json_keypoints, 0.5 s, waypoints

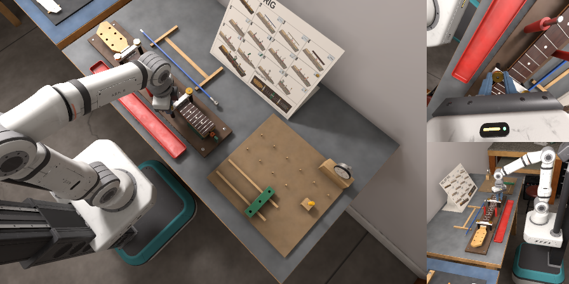R 402 28 91, 0 0 -100, 74 68 0, 24. Camera 251 -363 891, 20 23 -95, 72 -70 -2
{"arm": {"points": [402.0, 28.7, 211.3, 385.5, 13.2, 91.4, 418.1, 43.2, 91.3]}}

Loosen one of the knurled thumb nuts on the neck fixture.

{"arm": {"points": [401.4, 28.5, 211.2, 394.1, -0.6, 91.3, 409.0, 56.8, 91.1]}}
